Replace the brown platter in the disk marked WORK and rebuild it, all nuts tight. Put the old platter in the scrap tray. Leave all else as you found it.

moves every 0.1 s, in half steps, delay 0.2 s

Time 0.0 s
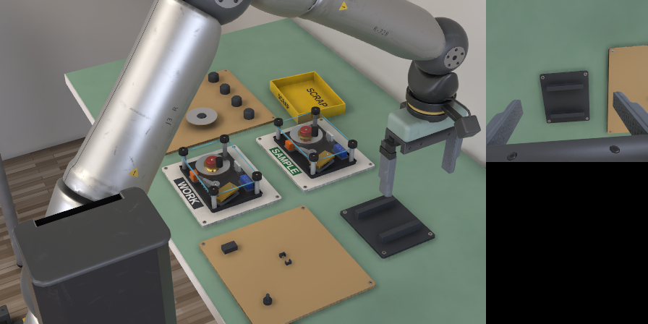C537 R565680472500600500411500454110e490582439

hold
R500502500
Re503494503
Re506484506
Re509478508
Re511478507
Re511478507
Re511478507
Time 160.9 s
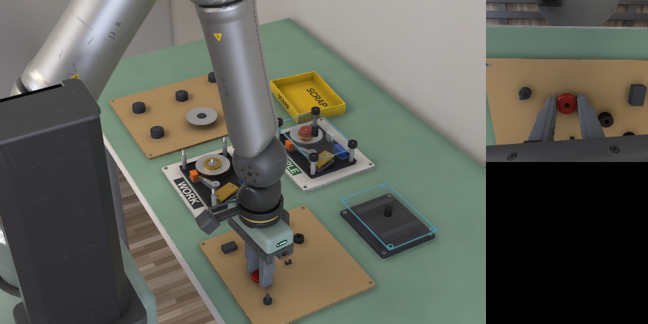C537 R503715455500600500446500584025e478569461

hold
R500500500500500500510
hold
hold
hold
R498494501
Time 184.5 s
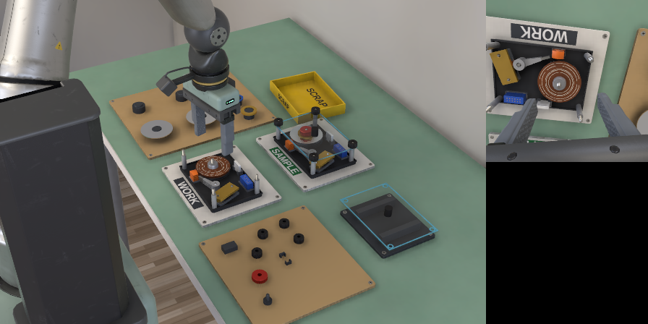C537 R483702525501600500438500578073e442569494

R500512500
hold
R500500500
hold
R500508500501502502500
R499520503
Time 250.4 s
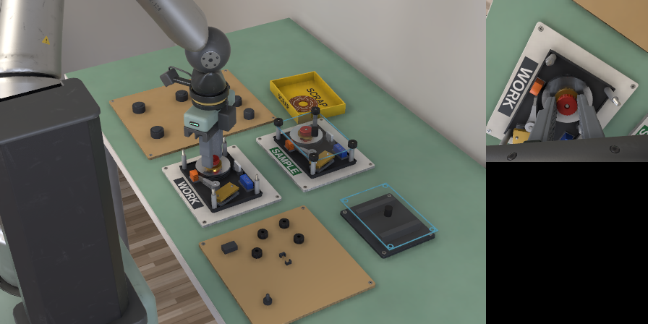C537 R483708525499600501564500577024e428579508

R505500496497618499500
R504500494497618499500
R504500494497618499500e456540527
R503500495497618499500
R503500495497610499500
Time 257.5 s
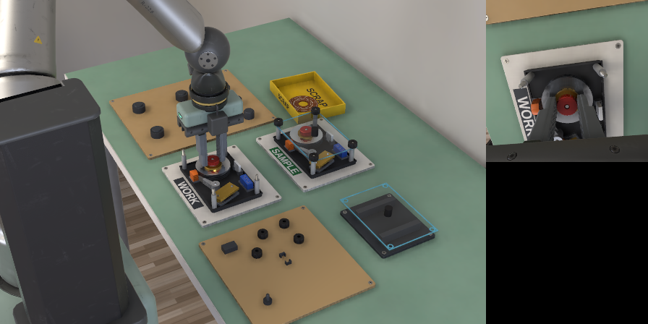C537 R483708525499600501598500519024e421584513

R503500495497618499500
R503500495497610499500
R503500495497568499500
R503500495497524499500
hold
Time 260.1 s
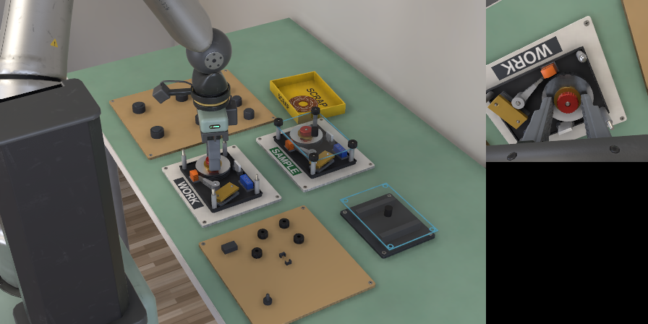C537 R483708524500600500465500594033e438574502

R500500500500382500500
R500498500500382500500
R500500500500384500500
R500500500500384500500
R500500500498382501500
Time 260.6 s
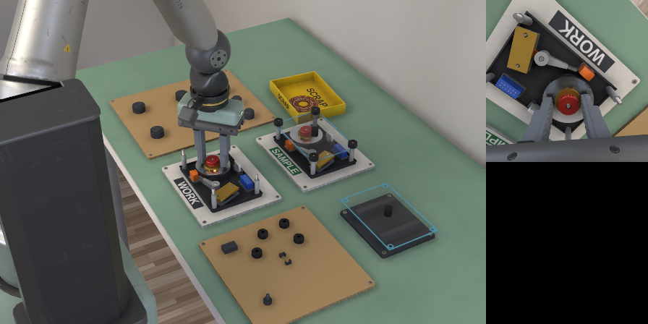C537 R483708524500600500401500510033e448571495

R500500500498382501500e528496482
R500500500501384502500
R500500500501384502500
R502500499500382500500
R500500500500382500500
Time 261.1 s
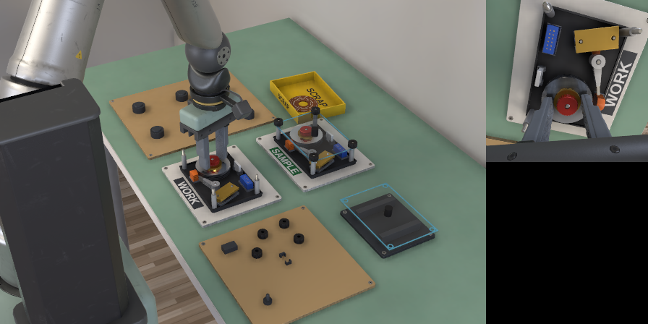C537 R483708524500600499448499415033e457570489

R500500500500384500500
R500500500501392502500e525500481
R500500500501432502500
hold
hold
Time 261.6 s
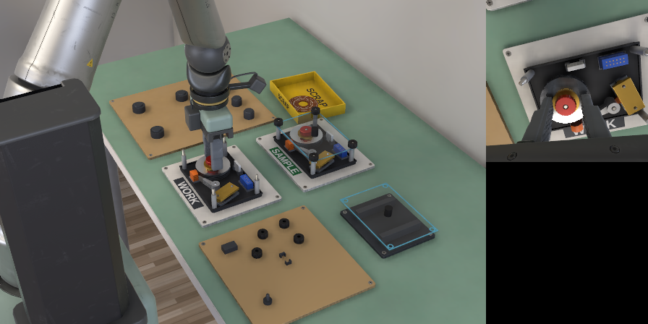C537 R483708524500600500541500409033e464570484

hold
R500500500500510500486
R500500500500526500500
R501500496499564498500
R501500496499600498500
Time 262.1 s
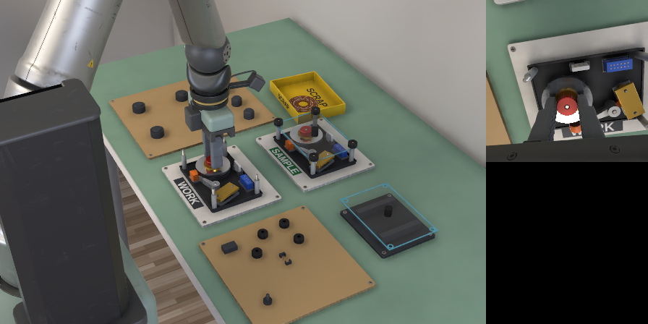C537 R483708524500600500533500406025e463570485

R499500496500616500500
R499500498500618500500
R499500498498618501500
R499500498498620501500
R500500500500618500500
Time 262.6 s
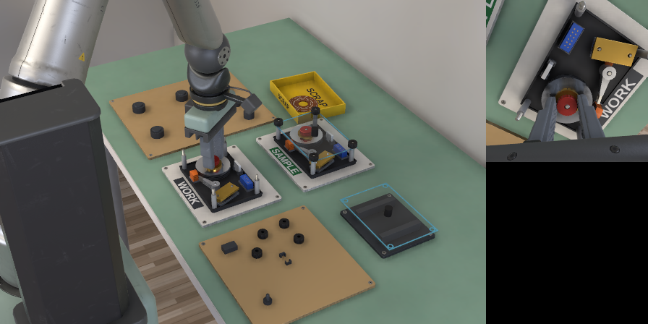C537 R483708524500600500436500424025e455570490

R500500500500616500500
R502500499500618500500
R503500501499618498500
R503500501497618499500
R504500501500618500500e460512530
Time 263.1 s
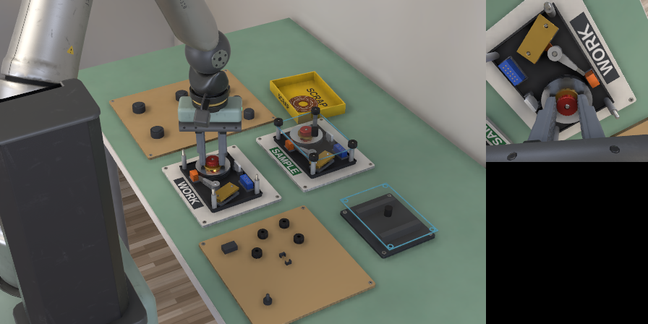C537 R483708524499600500403499525025e447571496

R504500501501616497500
R504500501499616498500
R506500500499618498500
R506500498499618498500
R506500498499618498500
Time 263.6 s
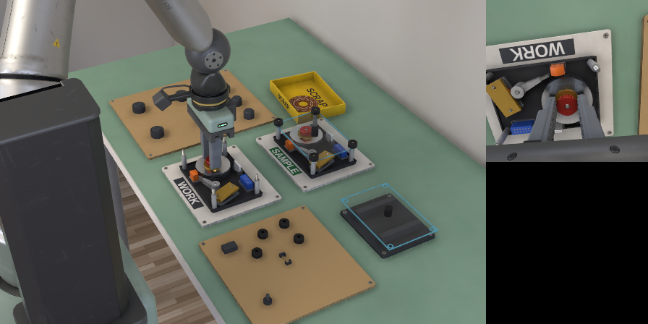C537 R482708524499600500480499598025e436575503

R504500499499618498500
R503500497497618499500
R505500496497618499500
R505500496497618499500
R503500497499618498500
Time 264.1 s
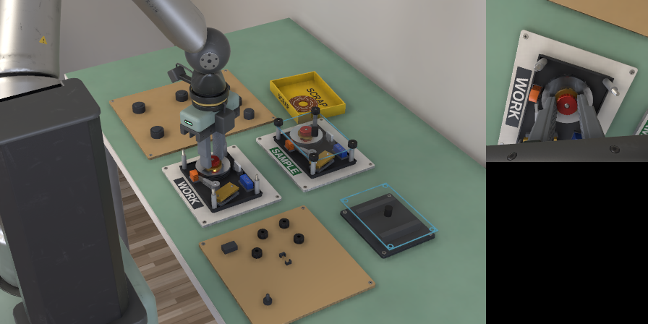C537 R483708524499600501580500560024e425581510

R503500497499618498500
R503500497497618499500e458540527
R503500497497618499500
R503500497497610499500
R503500497499568498500
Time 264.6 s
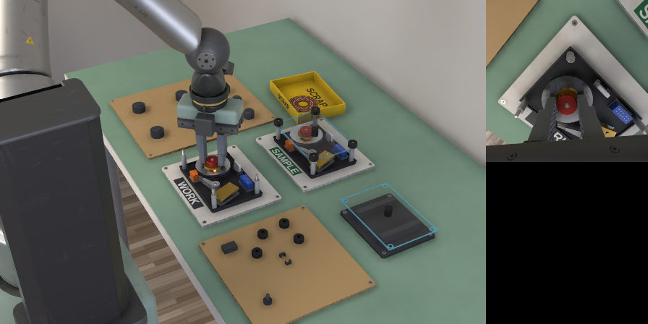C537 R483708524500600501589500454024e415590517

R503500497499524498500
hold
hold
R500500500500500500500
hold
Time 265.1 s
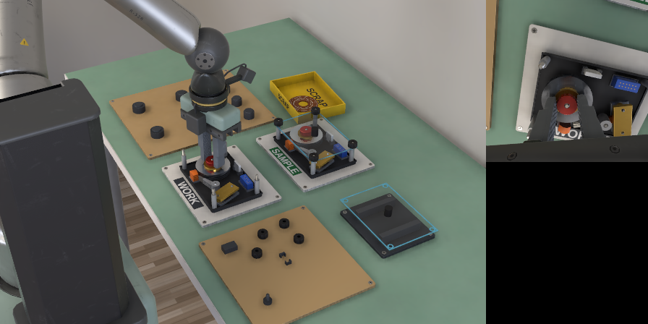C537 R483708524500600501571500429024e413592518

hold
hold
R501500497498488501510
R503500497498472501509
R501500497500436500500
R499500498500400500500
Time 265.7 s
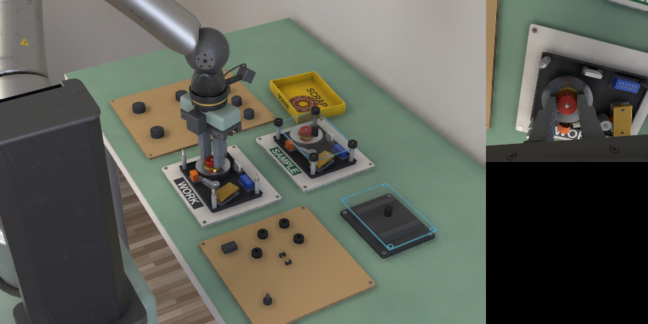C537 R483708524500600500575500434034e414592518

R499500498500384500500
R500500500500382500500e531472479
R500500500500382500500
R500500500500382500500
R500500500500384500500
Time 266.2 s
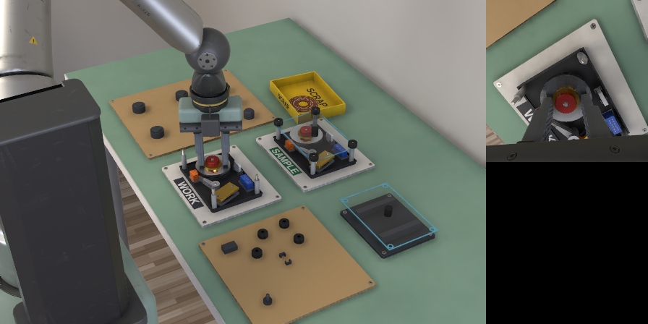C537 R483708524500600500597500524033e422584512

R500500500500382500500
R500500500501382502500
R500500500501382502500
R500500500500382500500
R500500500500382500500
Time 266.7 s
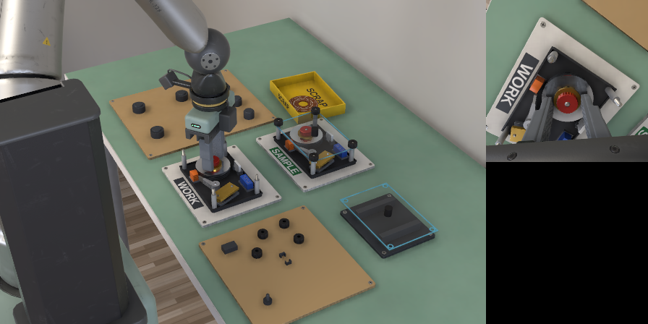C537 R483708524500600501521499598033e434576505

R500500500500384500500
R500498500500384500500
R499500498498382501500e530490482
R502500499500382500500
R500500500500384500500
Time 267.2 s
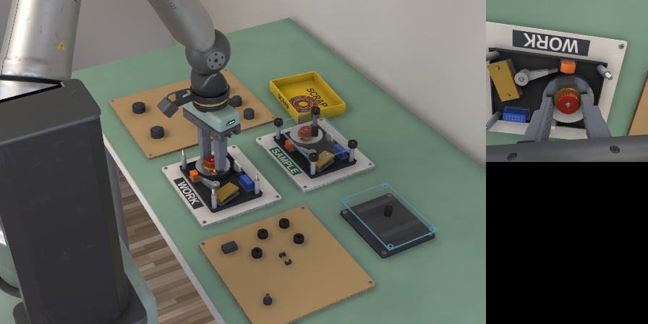C537 R483708524500600500421500561033e444572498

R500500500500384500500
R500500500500382500500
R500500500500382500500
R500500500498384501500
R500500500498384501500
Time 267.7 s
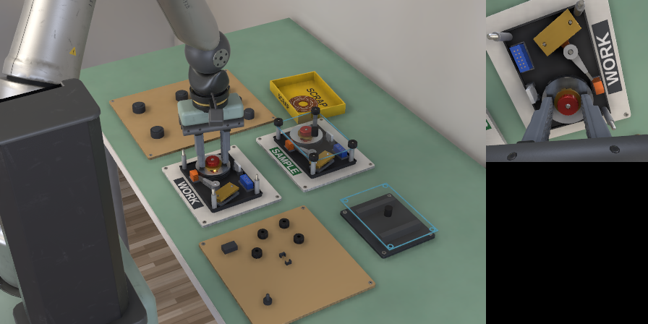C537 R483708524500600500411500455033e453570492

R500500500501384502500
R500500500501382502500e529500480
R500500500500384500500
R500500500500392500500
R502500499500432500500
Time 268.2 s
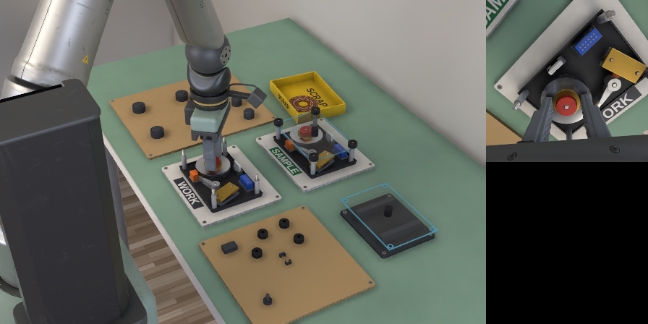C537 R483708524500600499502499400033e461570486

R500500500
hold
hold
R500500500500510500483
R500500500500526500500
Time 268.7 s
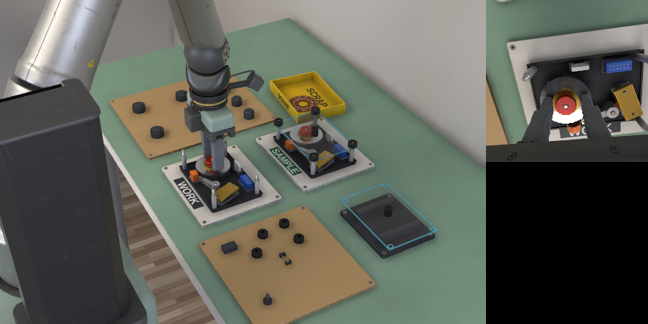C537 R483708524501600500541499409033e464570484

R501500497500560500500
R501500497500594500500
R501500497500610500500
R501500497500612500491
R501500497500612500500
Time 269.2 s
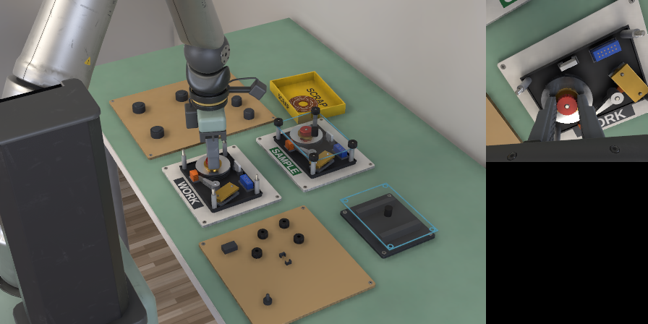C537 R483708524500600500489500401024e459570488

R501500497500612500500
R501500497499612498500
R502500499497610499500
R502500499498610501500e463506527
R502500499500612500500
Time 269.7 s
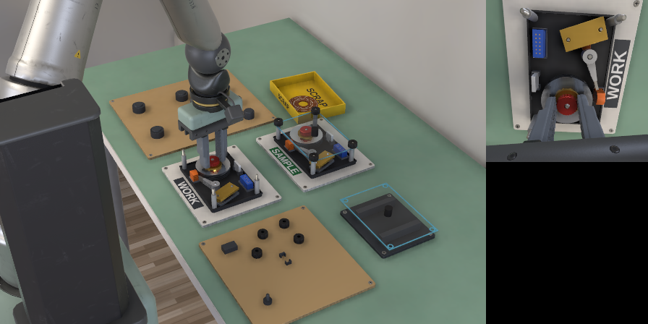C537 R483708524500600500408500461024e451571493

R502500499499612498500
R504500499499610498500
R504500499499610498500
R504500499499612498500
R504500499499612498500
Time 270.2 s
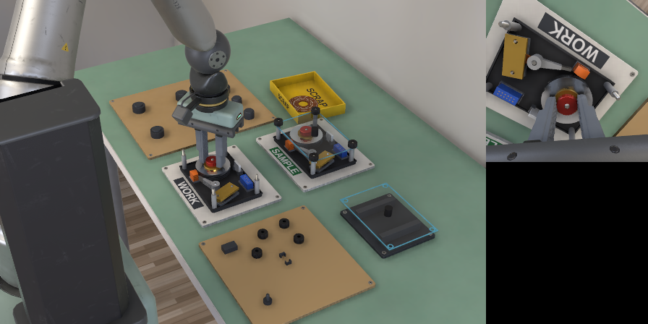C537 R483708524499600500421499561024e442573499

R504500499499612498500
R506500498499610498500
R506500498497610499500
R506500498497612499500
R505500496499612498500
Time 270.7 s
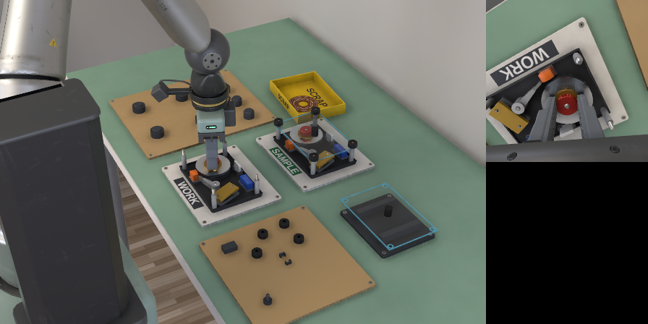C537 R482708524499600501514499599024e432577506

R505500496499612498500e455528530
R505500496497612499500
R505500496497610499500
R505500496497606499500
R503500497497580499500
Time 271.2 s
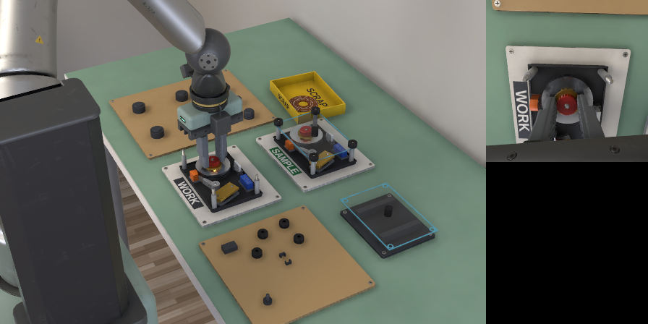C537 R483708525499600501593500536024e421584513

R502500499499550498500
R504500499499526498500
hold
R504500501499498498500
R504500501499494498500
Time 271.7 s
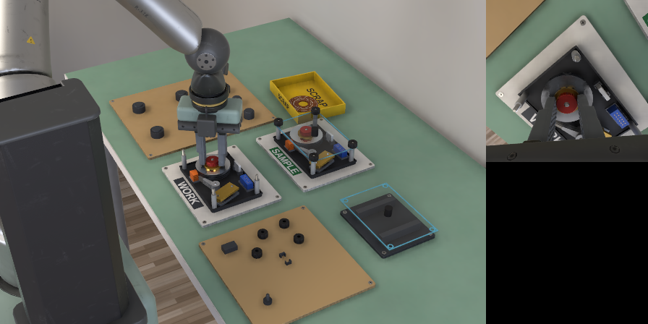C537 R483708524500600500599500485025e417587515

hold
hold
R504500501500508500500
R504500501500522500500
R504500501501532497500
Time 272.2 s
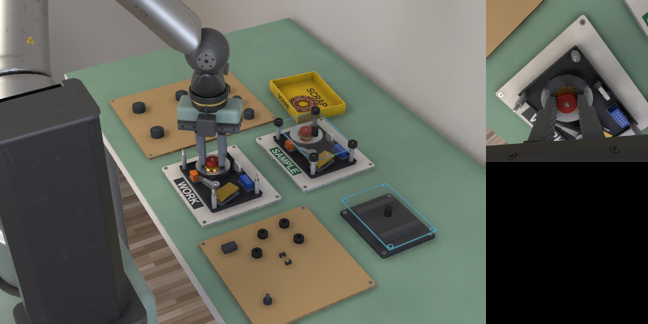C537 R483708524500600500599500485025e417588516

R500500500500494500500
hold
hold
hold
hold
